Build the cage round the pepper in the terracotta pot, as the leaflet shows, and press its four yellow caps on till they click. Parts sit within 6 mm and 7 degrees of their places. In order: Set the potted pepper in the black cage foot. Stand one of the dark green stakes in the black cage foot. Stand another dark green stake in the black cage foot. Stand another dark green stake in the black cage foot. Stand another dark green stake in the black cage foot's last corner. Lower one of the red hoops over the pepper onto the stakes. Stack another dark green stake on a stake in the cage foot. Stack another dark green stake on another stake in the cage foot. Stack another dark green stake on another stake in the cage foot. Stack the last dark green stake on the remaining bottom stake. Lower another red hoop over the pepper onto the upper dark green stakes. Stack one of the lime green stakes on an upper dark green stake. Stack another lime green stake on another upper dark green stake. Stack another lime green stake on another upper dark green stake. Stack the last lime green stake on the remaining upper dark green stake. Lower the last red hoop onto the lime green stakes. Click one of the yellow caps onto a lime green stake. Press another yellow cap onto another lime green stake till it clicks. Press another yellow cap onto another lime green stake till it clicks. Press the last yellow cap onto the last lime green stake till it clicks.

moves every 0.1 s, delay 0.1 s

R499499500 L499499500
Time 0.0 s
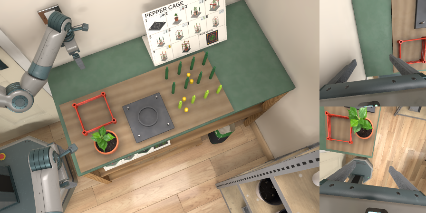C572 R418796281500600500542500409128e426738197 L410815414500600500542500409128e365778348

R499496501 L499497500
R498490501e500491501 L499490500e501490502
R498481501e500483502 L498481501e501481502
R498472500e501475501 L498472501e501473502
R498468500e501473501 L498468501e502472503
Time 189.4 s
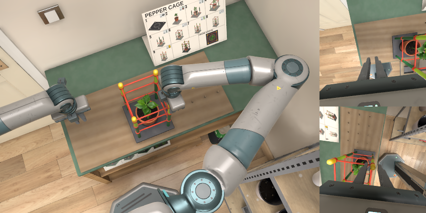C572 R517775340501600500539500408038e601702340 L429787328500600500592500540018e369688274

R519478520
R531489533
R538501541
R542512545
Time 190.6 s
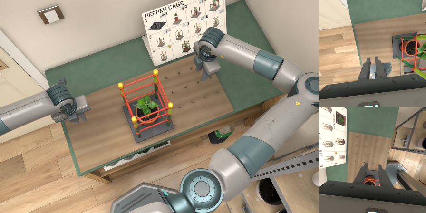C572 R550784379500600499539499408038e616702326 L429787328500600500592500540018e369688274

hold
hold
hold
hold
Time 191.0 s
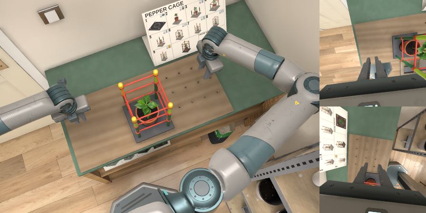C572 R553787381500600500539500408038e616702326 L429787328500600500592500540018e369688274

hold
hold
hold
hold
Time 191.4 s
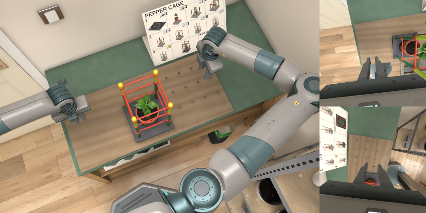C572 R553787381500600500539500408038e616702326 L429787328500600500592500540018e369688274

hold
hold
hold
hold
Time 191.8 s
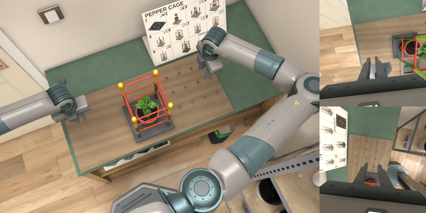C572 R553787381500600500539500408038e616702326 L429787328500600500592500540018e369688274

done
